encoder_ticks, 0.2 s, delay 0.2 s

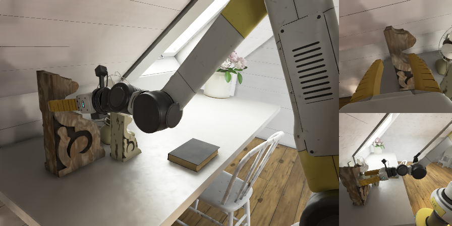R joints 9 26 144 21 16 -22, 744 -90 271, 97 -6 -26, -6 -100 0, 75. Torso joints 21. Camera 125 373 502, 46 -83 -32, -86 -51 8
2153,2346,3682,2285,2229,1801,75,21

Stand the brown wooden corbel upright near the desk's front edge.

2146,2425,3653,2262,2227,1824,74,21
